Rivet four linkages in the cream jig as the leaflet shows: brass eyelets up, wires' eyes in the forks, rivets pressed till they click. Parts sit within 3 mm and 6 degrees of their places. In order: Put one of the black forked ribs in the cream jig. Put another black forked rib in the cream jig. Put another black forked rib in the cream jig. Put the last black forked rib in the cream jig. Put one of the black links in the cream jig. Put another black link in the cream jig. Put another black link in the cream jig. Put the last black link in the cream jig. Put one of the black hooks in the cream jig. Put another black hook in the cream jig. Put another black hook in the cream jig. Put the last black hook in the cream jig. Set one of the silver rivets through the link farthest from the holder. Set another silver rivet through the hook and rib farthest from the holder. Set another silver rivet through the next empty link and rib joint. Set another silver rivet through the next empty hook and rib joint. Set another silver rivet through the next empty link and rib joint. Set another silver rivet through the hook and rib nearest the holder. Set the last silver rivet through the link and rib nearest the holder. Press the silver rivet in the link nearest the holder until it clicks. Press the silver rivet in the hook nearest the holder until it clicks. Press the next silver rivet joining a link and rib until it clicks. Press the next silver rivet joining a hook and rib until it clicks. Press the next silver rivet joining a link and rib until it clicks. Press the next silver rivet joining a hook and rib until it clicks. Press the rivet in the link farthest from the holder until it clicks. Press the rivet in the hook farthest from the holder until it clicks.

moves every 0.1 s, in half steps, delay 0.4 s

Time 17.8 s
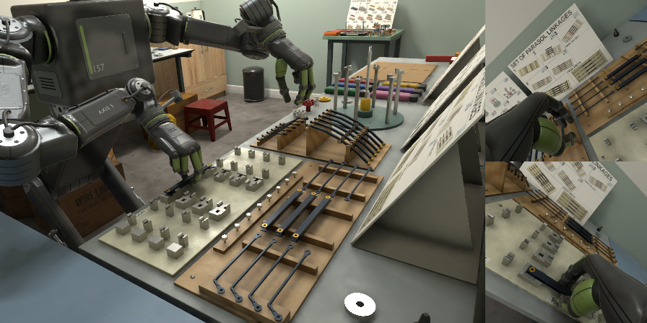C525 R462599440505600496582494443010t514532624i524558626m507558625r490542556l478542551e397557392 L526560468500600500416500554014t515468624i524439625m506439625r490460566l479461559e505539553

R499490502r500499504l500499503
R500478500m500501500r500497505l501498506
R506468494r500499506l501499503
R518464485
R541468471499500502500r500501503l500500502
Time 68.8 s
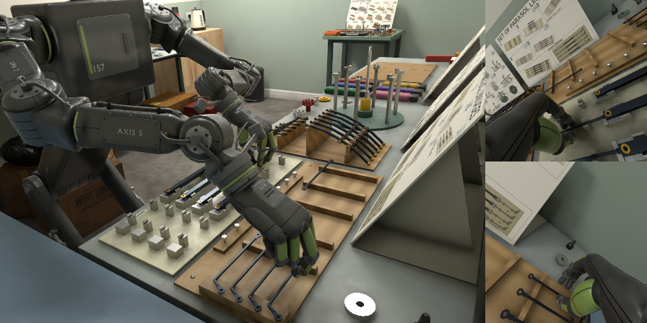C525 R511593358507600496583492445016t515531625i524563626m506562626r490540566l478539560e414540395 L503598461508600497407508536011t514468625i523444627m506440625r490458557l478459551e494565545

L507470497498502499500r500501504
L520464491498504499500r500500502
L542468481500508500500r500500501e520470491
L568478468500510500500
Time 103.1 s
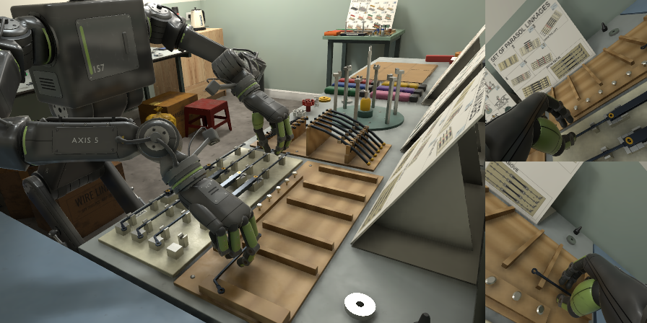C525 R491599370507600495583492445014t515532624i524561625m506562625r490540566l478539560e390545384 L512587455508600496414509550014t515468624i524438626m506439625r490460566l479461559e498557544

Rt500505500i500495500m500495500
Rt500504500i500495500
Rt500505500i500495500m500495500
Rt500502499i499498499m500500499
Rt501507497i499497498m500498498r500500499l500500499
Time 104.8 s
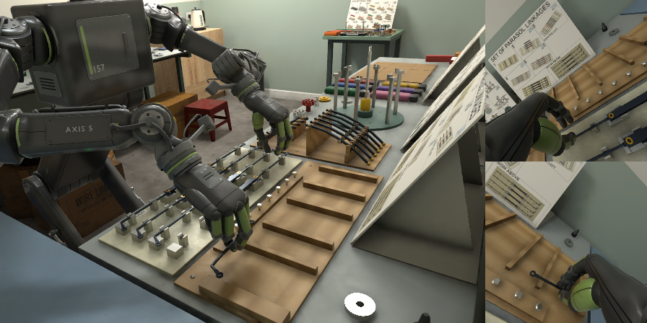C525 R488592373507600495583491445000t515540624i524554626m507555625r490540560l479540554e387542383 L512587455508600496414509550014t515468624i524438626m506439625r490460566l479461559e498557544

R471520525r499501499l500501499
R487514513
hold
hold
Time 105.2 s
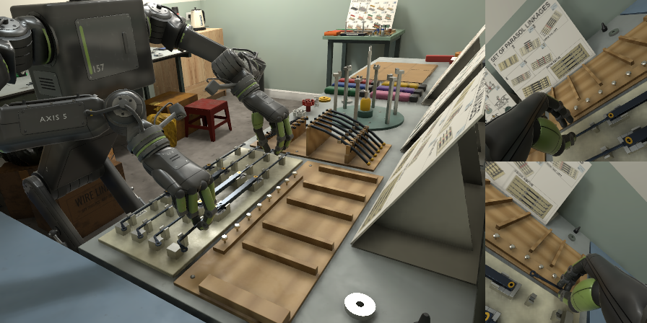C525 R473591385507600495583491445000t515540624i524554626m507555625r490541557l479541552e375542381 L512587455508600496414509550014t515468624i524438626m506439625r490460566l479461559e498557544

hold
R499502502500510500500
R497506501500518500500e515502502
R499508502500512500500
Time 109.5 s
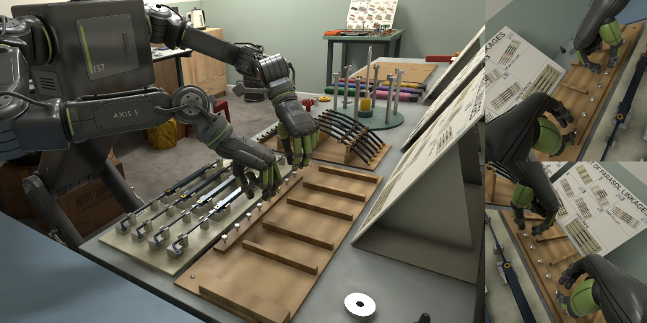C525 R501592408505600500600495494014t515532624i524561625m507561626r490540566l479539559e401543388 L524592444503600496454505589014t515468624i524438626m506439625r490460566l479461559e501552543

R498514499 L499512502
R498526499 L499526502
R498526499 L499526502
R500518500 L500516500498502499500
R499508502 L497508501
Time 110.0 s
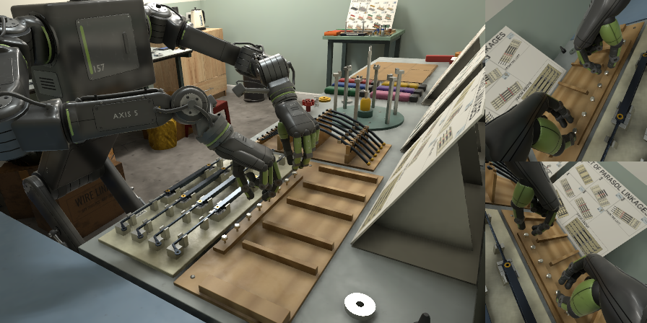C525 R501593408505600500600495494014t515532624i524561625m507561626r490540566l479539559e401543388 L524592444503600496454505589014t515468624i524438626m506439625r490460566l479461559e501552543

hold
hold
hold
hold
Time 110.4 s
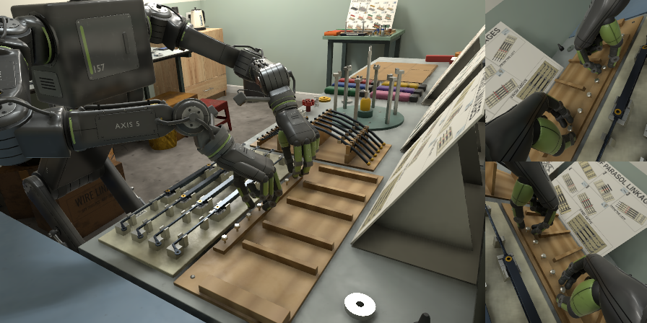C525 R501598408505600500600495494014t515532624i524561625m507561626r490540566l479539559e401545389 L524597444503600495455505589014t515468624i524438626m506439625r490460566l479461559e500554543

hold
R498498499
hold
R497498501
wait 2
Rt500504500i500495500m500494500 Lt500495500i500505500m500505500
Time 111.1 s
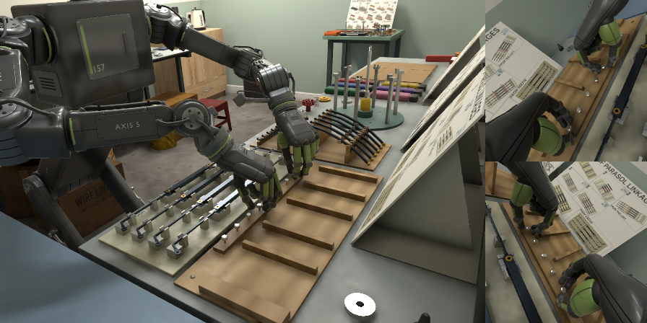C525 R501598408505600500600495494014t515532624i524561625m507561626r490540566l479539559e401546389 L524597444503600495455506589014t515468624i524438626m506439625r490460566l479461559e499554543

hold
Rt500504500i500495500m500494500 Lt500495500i500506500m500505500
Rt500504500i500495500m500494500 Lt500495500i500506500m500505500
Rt500499500i499494500m500499499 Lt500499500i500503500m500501500
Rt500501500i499499500m499498499 Lt500495498i499502499m500502499
Rt500506498i499498499m499497498r500500499 Lt501490496i499503498m499503498r500499498l500499498
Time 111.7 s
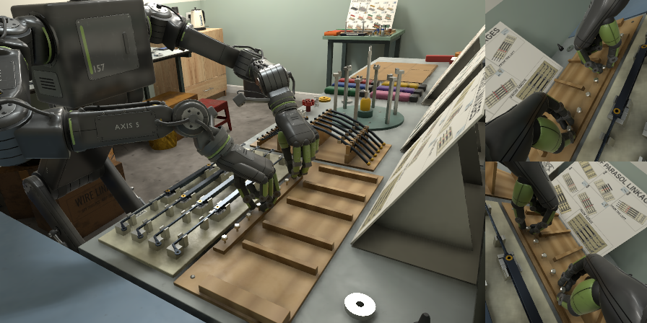C525 R501599408505600500600495494007t515535624i524558625m507556626r490540566l479539559e401546389 L524597444503600495455506589007t515464625i524442626m507443625r490460566l479461559e499554543

Rt501511497i499497498m499495498r500500497l500500497 Lt501488496i499504498m499504498r500500497l501500497
R497496501t501508497i499497498m500496498 L499496502i499506498m499505498
R497486501t501508498i499496499r500500497 L499486502m500505498r500500497l501499497e505488499
R499474502t500506498i499495498r500500497l501501498 L499476502t501492498r500500497l501500498
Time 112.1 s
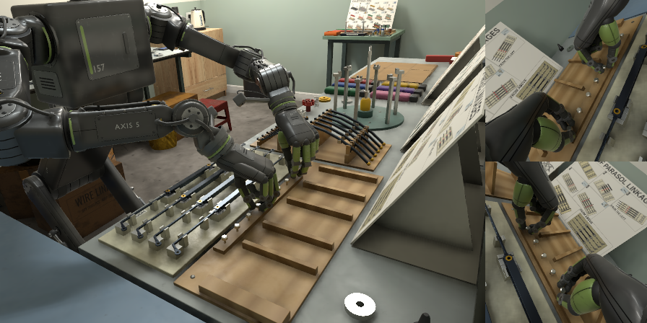C525 R501598408505600500600495494005t515534625i524555626m506555626r490540566l479539559e401546389 L524597444503600495455506589005t515464625i524444626m507444626r490460566l479461559e499554543

R499464502m500497499l501501498 L499466502i498508497l500500498
R495460501r500500497l500501498 L495462501t501491497i498507497r500500497l500500498
R476464509 L475464506
R453472516t501507498i499496499r500501498l500500498 L450472514m500503499r500499497l500499498
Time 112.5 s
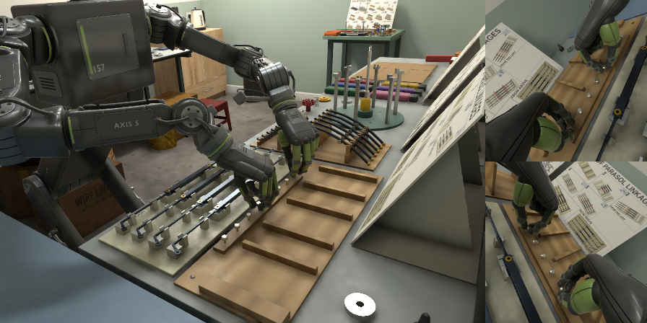C525 R501597408505600500600495494003t515537624i524556626m506553625r490540563l479539556e401545389 L524595444503600495455506589002t515461624i524443626m506446625r490460562l479460556e500553543

R427482524e449490476 L425482520
R410492530 L407492524
R403496533r500501499l500501499 L399498526m500503498r500499499l500499499
R401500534t501509498i499495498m500496499r500501498l500501499 L396498526
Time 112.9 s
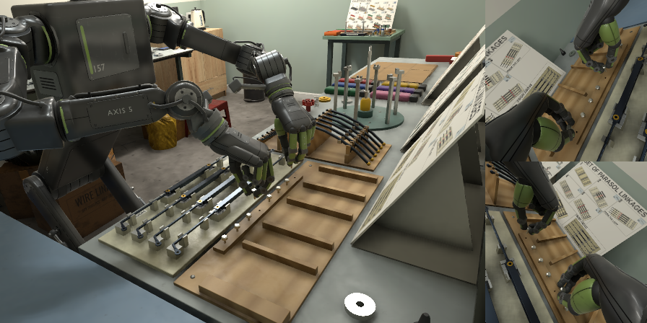C525 R498590409505600500600495494003t515536624i524555625m506553625r490540560l478540554e400542387 L520589445503600495455506589002t515462624i524444625m506446625r490460559l479460553e501551544

R402500532t501510497i498494498m500496498 L398498527502500501500e493514503
R403500533l500501499 L399500528r499499499l500499499e493514496
R409500532501498503500r499501499 L406500525e490518489
R418502528 L414502523
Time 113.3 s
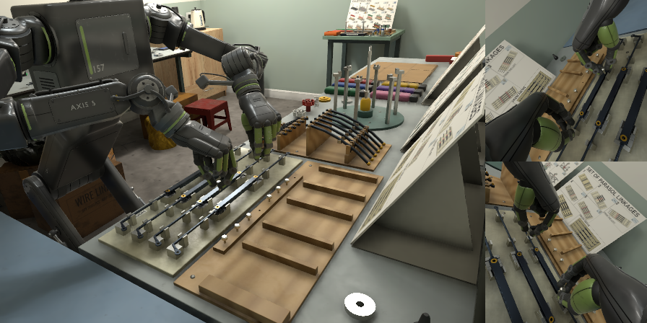C525 R479588415505600499600495494003t515537624i524555626m506553625r490541558l478541553e386541382 L500587450503600495455506589002t515461624i524444625m506446625r490459557l478459552e500554548

R438506521 L436504518
R460510516t500508498r500501499 L458508512
R483506509t500506498i499495498m499497499 L480506507
Rr501500500l501499500
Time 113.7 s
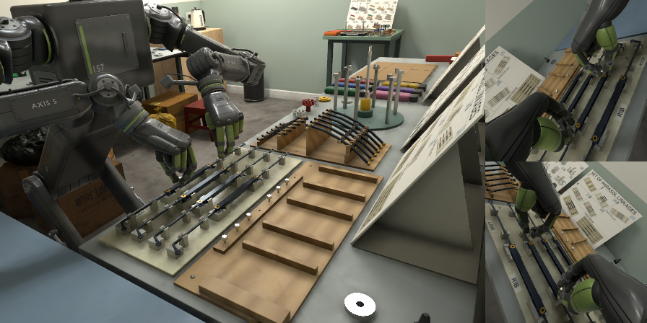C525 R458588422505600500600495494002t515537624i524556626m507553625r490542557l478542551e370541380 L479587455503600495454506589002t515461624i524444625m506446625r490458556l478458551e498558548

Rr500499501
R499498502t501507498l501499501
hold
hold
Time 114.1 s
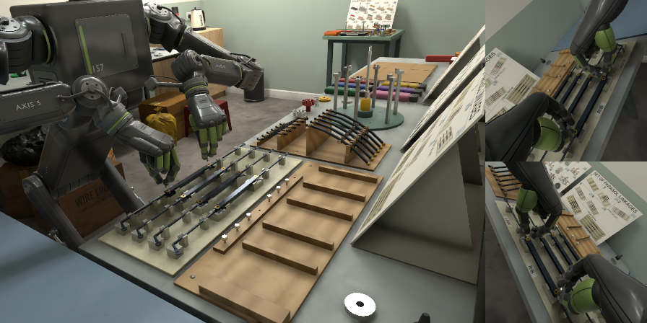C525 R451590424504600500600496494002t515537624i524555626m506553625r490543556l478542551e363540380 L471589457503600495454505589002t515461624i524444625m506446625r490458556l478458551e496561546

R501504503 L501504503
R501510503 L502510504
R501514503500502500500 L502514504
R501510503 L501512503
R499506502 L499506502
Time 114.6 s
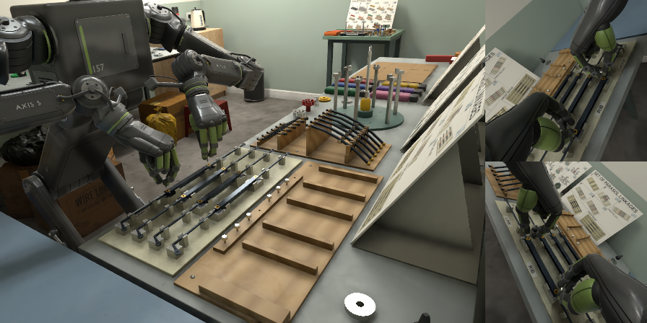C525 R451590424504600500600496495002t515537624i524555625m506553626r490542557l479541552e363540380 L471589457503600495455505589002t515461624i524444625m506446625r490458556l478458551e496561546

hold
R499498502
hold
hold
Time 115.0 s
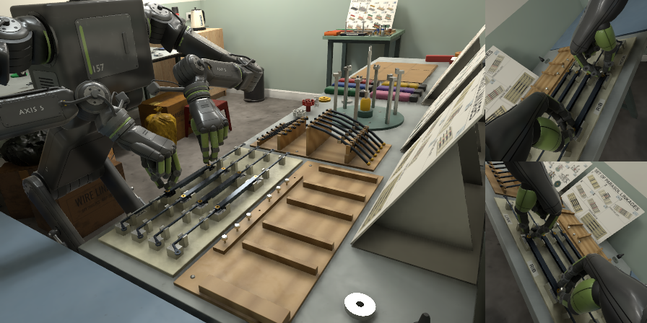C525 R451593424504600500600496494002t515537624i524555625m506553626r490542557l479541552e363542380 L472592457503600496455505589002t515461624i524444625m506446625r490458556l478458551e495562547

hold
hold
R501498503
hold
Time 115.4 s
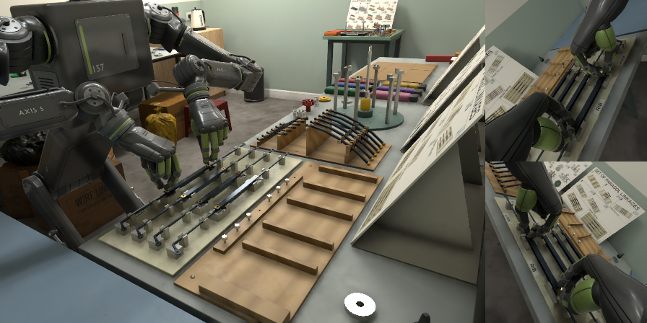C525 R451593424504600500600496494002t515537624i524555625m506553626r490542557l479541552e363542380 L472592457503600496455505589002t515461624i524444625m506446625r490458556l478458551e495562547

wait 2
R498504503 L499506502
R498510503 L499512502
R499508502
hold
Rm501498499
hold
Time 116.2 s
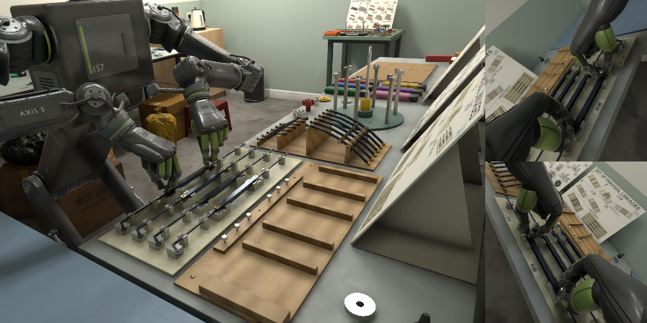C525 R451594425504600500600496494002t515537624i524555625m506553626r490542557l479541552e364542380 L472593457503600496455505589002t515461624i524444625m506446625r490458556l478458551e495562547

hold
Li498508497m500502499r500499500
Rt500504499i499498499m500499500 Lt500496499i499504499m500501500
Rt499500500i499500500m499500500 Lt501500500i500499500m500501500r500501500
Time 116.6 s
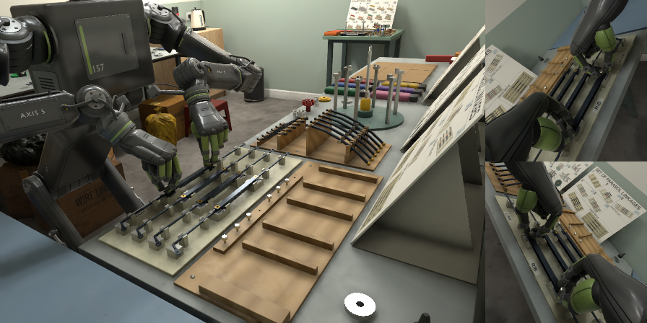C525 R451595425504600500600496494002t515537624i524555625m506553625r490542557l479541552e363543381 L472594457503600496455505589002t515461624i524444625m506446625r490458556l478458551e495563548

Rt500498500i500502500m500502500 Lt500502500i500498500m500498500r500501500
Rt500496500i500504500m500505500 Lt500504500i500496500m500496500
Rt500496500i500505500 Lt500504500i500496500m500495500
Ri500504500m500504500 Lt500503500
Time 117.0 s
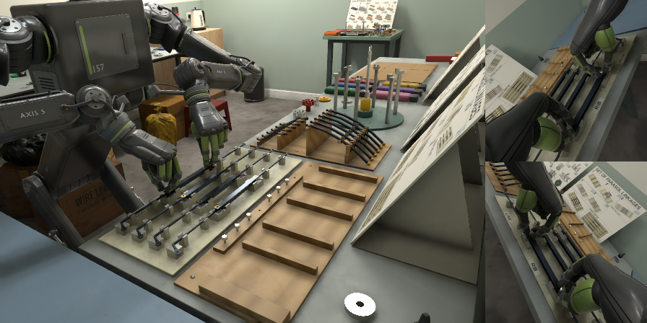C525 R451595425504600500600496494003t515536624i524556625m507553625r490542557l479541552e363543381 L472594457503600496455505589003t515462624i524443626m506445625r490457556l478458551e495563548

Rt500499500i500503500 Lm500498500r500500503l500501501
Ri501503500 Lt500501500m500498500r500501504l501502505
R501492503 L499492502r500501508l500502504
R501480503 L499480502r500501506l501503504
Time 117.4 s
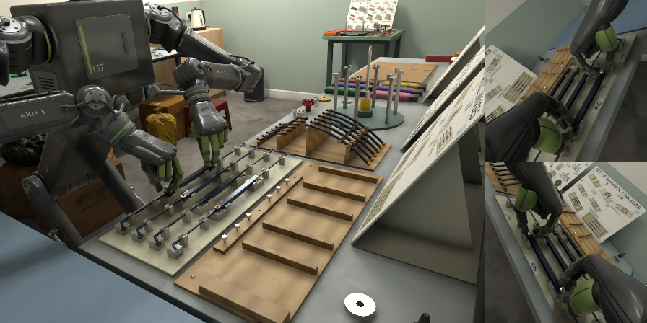C525 R451595424504600500600496494011t515532624i523559625m507558625r490542557l479541552e363543381 L472594457503600496455505589011t515466624i524439626m506441625r490458556l478458551e495563548

R509474496m500503500r500500502l500499502 L511476497l500501504
R527478486i499499500e517486494 L529480490r500500502l501500504
R549486476m500502500r500498506l500499505e531492495 L553488478r500500502
R570492465r500499505e545496499 L573494467
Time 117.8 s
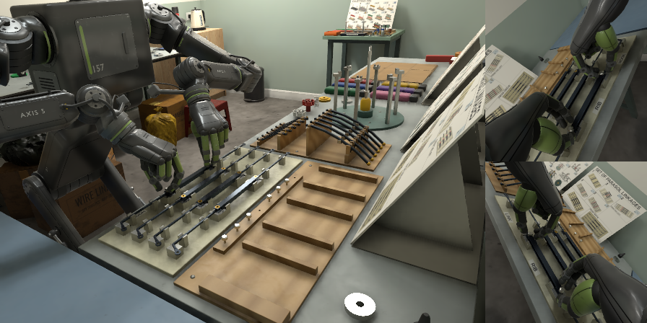C525 R451594425504600500600496494014t515532624i524562625m506559625r490542557l479541552e364543381 L472593457503600496455505589013t515467624i524438626m506439625r490460562l478460555e495563548

R582496456r500500504e553500501 L586496461l500500501
R587498452r500500502l500500502e556500503 L589496460
R589496453r500500502 L590496458
R588496454 L592496459
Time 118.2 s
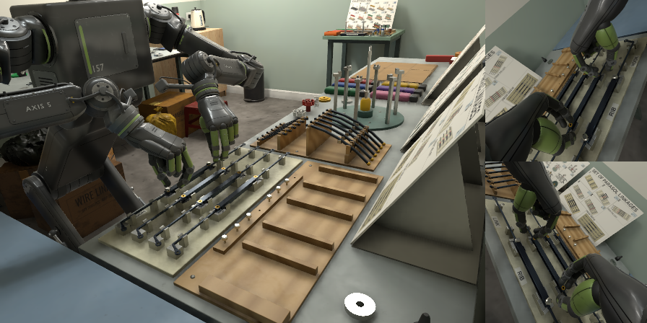C525 R459590420504600500600496494015t515532624i523562625m507562625r490541561l478540556e368541380 L480589453503600496455505589014t515467624i524438626m506439625r490460565l479461559e497560547

R583498454l501500501 L588498462e507478472
R579500457r500499501 L583500463e505480468
R563504465 L565504469e501488470
R541510478 L542510481
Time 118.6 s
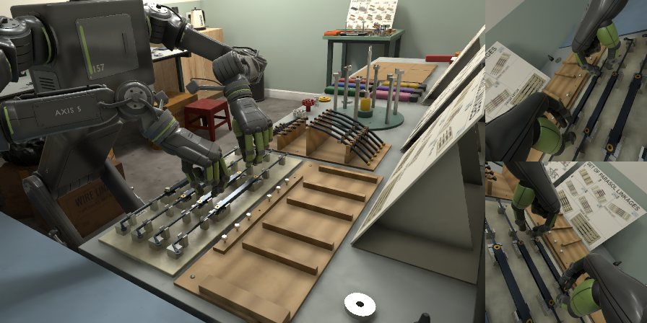C525 R479590409504600500600496494015t515532624i523561625m507562625r490541565l478540558e380540381 L500589444502600496455505589014t515467624i524438626m506439625r490460566l479461560e499555543

R521510489 L522508490
R505504499499500497500 L507504500
hold
hold
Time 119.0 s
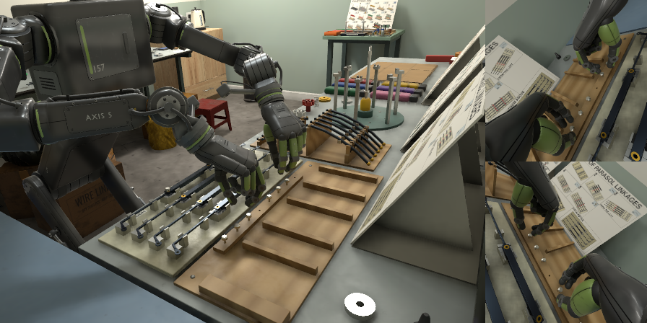C525 R494591401504600500600496494015t515532624i523561625m507562625r490540566l479540559e393541384 L517590436502600496455505589014t515467624i524438626m506439625r490460566l479461560e500551537

hold
R499512502 L497512501
R498524499 L497526501498498499500
R497524501 L499528502
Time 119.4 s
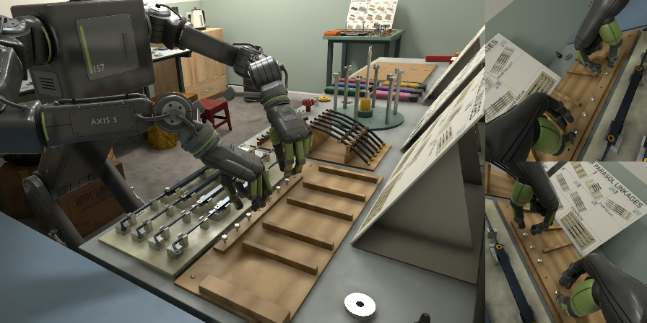C525 R496593400505600500600495494015t515532624i523561625m507562625r490540566l479540559e395541385 L518591436503600496455505589014t515467624i524438626m506439625r490460566l479461560e500551535

R499518502 L499520502
R499508502
hold
R499498502
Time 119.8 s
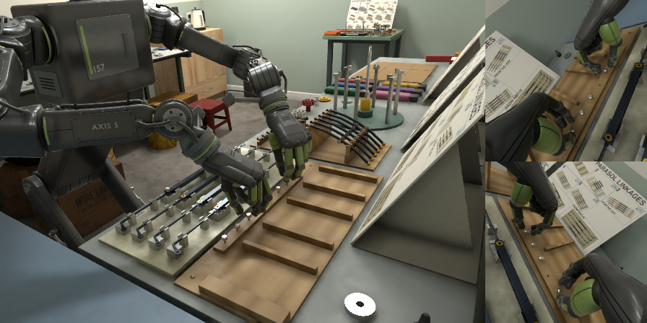C525 R496596399505600500600495494015t515532624i523561625m507562625r490540566l479540559e395543385 L518595435503600495454506589014t515467624i524438626m506439625r490460566l479461560e499553536

hold
Rt500505500i500496500m500495500 Lt500495500i499506500m500504500
hold
Rt500505500i500495500m500495500 Li500507499m500504500
Rt500505500i500495500m500495500 Lt500495500i500507499m500505500
Rt500501500i500495500m500494500 Lt499500500i500502500m500505500
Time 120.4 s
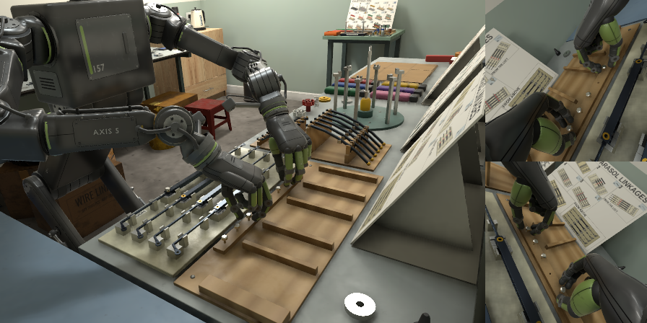C525 R496598399505600500600495494015t515532624i523561625m507562625r490540566l479540559e395544386 L518597435503600495454506589014t515467624i524438626m506439625r490460566l479461560e499554536

Rt501503499i500499499m500499499 Lt500497499i499501500m500501500
Rt501508497i499498499m499498498r500501498l500500499 Lt501492497i499502498m500501498r500500498l500500498
Rt501512496r500500497l500500497 Lt501490497i499503498r500500497l501500497
R498496503t500508497 Li499505498m500503498
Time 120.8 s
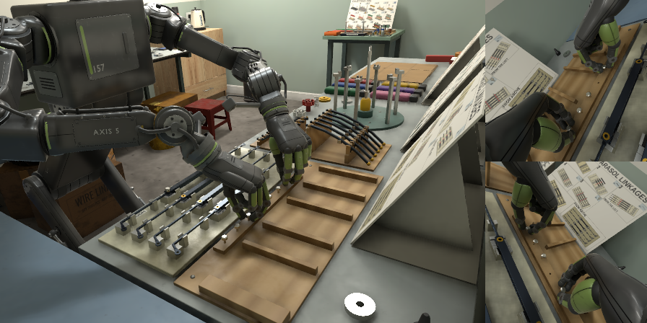C525 R496598399505600500600495494006t515536625i524557626m507556626r490540566l479540559e395544386 L518597435503600495454506589005t515464625i524445626m506443625r490460566l479461560e499554536

R498486503i499495498m500496498r500500497 L499488502m500504499r500500497l501499497
R499476502i499494498r500500497l501501498 L499476502r500500497
R499466502l501501498 L499464502l500500498
R496460502t501507498m500497499r500500497l500501498 L495460504m500504498r500500497l500500498
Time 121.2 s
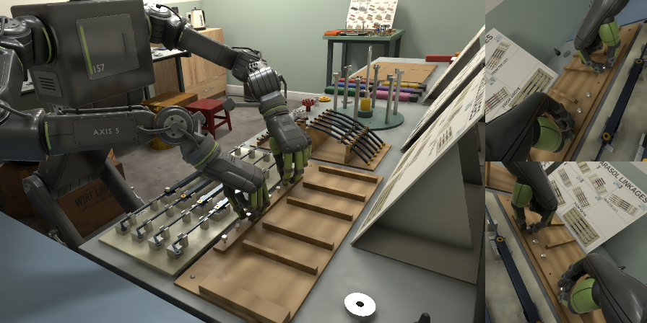C525 R496598399505600500600495494003t515538624i524557626m506555625r490540564l479540558e395544386 L518597435503600495454506589004t515462624i524445625m506443625r490460564l479461558e499554536

R479462511l500500498 L477464512l500500498
R459472522t501508498r500501497l500500498e473484486 L455472520m500505498r500499497l500499498
R437482535l500501498e456486483 L433484530t500491497l500499498
R418490544i499495498l500501498 L416492536
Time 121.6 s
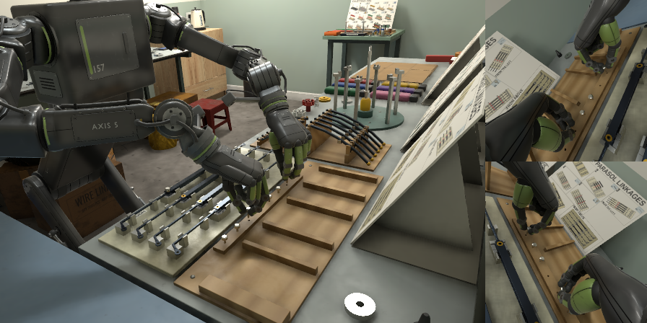C525 R496594400505600500600495494003t515538624i524556626m506555625r490540561l479540555e395542385 L518593435503600495454506589003t515462624i524445625m506443625r490460561l479460555e499553536

R410498549t501509497m500496498r500501499 L406498540t500490497i499505499r500499499e497512524
R414500547i499494498r500501499 L408498538l500499499
R420502545 L416500536m499505497r500499499
R428502539r499501499 L425502532t501490497r499499499
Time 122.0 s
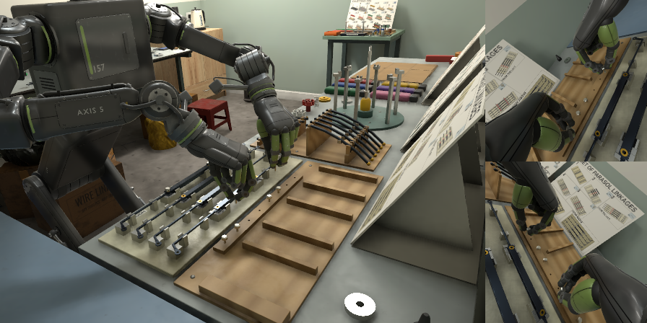C525 R488588404505600500600495494003t515538624i524556626m506555625r490541558l479541553e388539382 L510587439503600495454506588003t515462624i524445625m506444625r490459558l478459553e500552539

R447504531 L443506525
R467506520 L462508517
R484504511
L495500504
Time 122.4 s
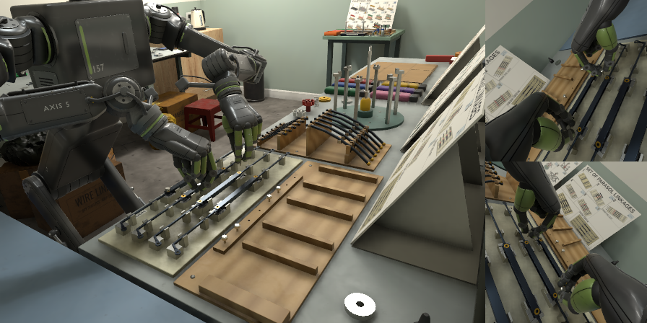C525 R469588414505600500600495494002t515538624i524556625m506555625r490542557l478542551e375540380 L490587447504600494454507588002t515462624i524446626m506443625r490458557l478458551e499556544

hold
L499498502
hold
R501504503 L499504502502502501500
